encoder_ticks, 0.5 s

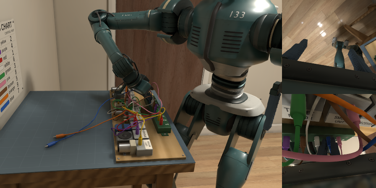R joints 84 62 -119 129 -73 78 -113, 163 -222 55, -67 9 -73, -13 -99 0, 10. L joints 99 74 -86 117 -82 100 -137, 379 334 227, 0 0 -100, 0 -100 0, 110. Torso joints 390. Base. Camera 862 368 444, -68 -63 -37, -69 72 5
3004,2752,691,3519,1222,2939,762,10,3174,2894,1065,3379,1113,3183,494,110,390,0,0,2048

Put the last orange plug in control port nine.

3014,2755,699,3517,1235,2952,759,25,3174,2894,1064,3379,1113,3182,494,110,390,0,0,2048
